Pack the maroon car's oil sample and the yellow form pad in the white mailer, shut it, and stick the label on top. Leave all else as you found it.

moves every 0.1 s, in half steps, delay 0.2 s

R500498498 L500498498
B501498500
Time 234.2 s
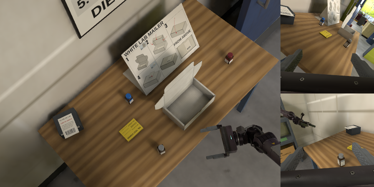C566 R541858351402509485485504599110e622792298 L409879291540524588588464470110e415815175

B504493501
B508486503
B513480504
B517473504
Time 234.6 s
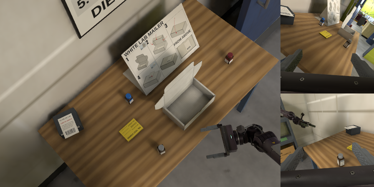C566 R541858352402509485485503599110e623792299 L409879292540524589588464470110e416815176

B520467505
B523461507
L504498498 B526457508
B529452508
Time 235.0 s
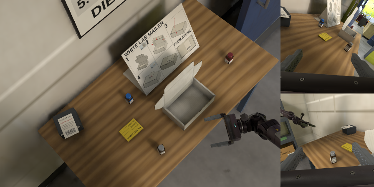C566 R547858366402509483484504599110e628793312 L416879303539524589589464471110e424815186

B531449509
B533446510
B535443510
B536441510
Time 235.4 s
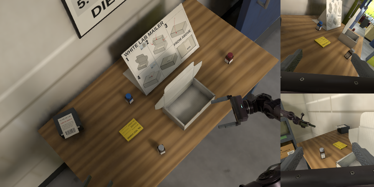C566 R557858388402509481481504598110e639792335 L428879322536524590589464474110e437815204

B537440510
B537440510
B536441510
B535443510
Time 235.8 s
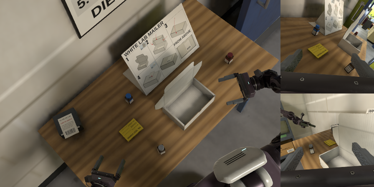C566 R568858415403509478478504597110e651792365 L441879345533524591590464477110e454815227

B534445510
B532448510
B529451509
B527456507
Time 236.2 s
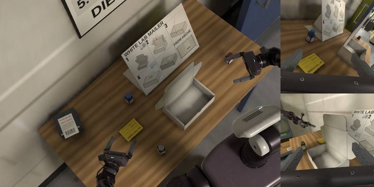C566 R578858442404508474475504597110e663792394 L453879368530524592591464480110e470815251

B524461506
B521466506
B517471505
B513478504
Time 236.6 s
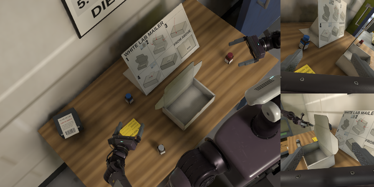C566 R585859462404508472473504596110e671792417 L462879385528524593591464482110e481815269

B509485503
B505491502
hold
hold
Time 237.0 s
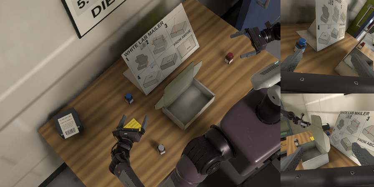C566 R588859471405508471471504596110e675792429 L465879393527524593592464483110e487815278

hold
hold
hold
R504530506498526486460
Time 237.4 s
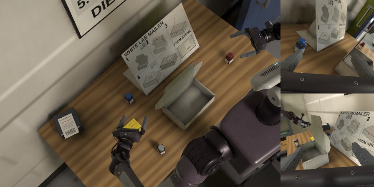C566 R587858471405509471471504596110e675792430 L465879392527524593592464483110e488815279

R508556512495554474460
R514562510495564470460
R514562512495566470500e524478482
R514564514495566470465
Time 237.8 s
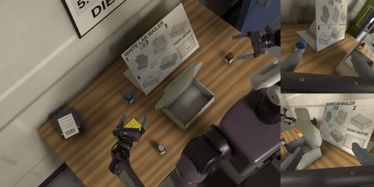C566 R588867473402521495497508600108e680791425 L465879393527524593592464483110e488815279

R516564516493564470500
R518564514493562470500
R518564512495558472500
R508570516496546478500
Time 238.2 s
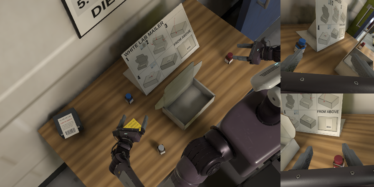C566 R591881476418542538545507589065e683789422 L465879393527524593592464483110e488815279

R494572518498532484500
R492546512500518490500
R498514504
hold
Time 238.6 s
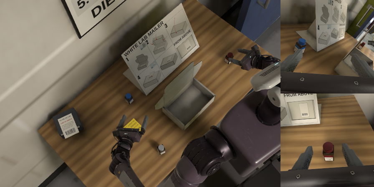C566 R592896480440554559570500571065e680800419 L465879393527524593592464483110e488815279

hold
hold
hold
R502498498
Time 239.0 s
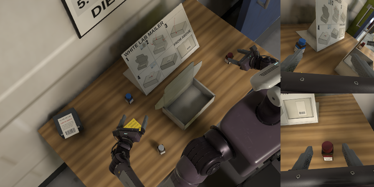C566 R592896480441555560571500570065e679802418 L465879393527524593592464483110e488815279

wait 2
R496514504500502500500
R488530510500506500500
R484538512500508500500
R486538512500506500500
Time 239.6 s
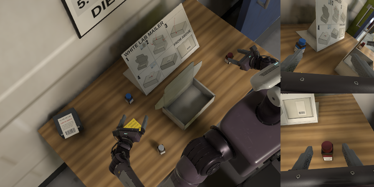C566 R592898481442555560572500570065e679804418 L465879393527524593592464483110e488815279

R488538510500506500500
R488534512500506500500
R494520506500504500500
hold
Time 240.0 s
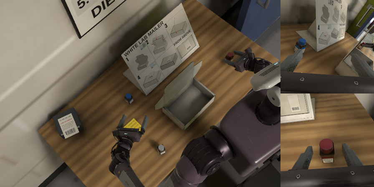C566 R588906484445555563575500566065e673813416 L465879393527524593592464483110e488815279

hold
hold
R502498498500500500460 L502498498500500500490
R500500500500500500460
R500500500500500500460
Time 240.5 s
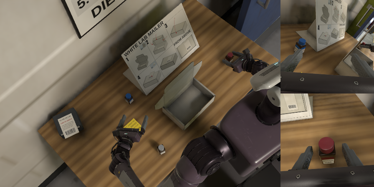C566 R587909485446555564576500565065e670816415 L465879393527524593592464483110e488815279

hold
R502498498500500500460
R502498498500500500473
hold
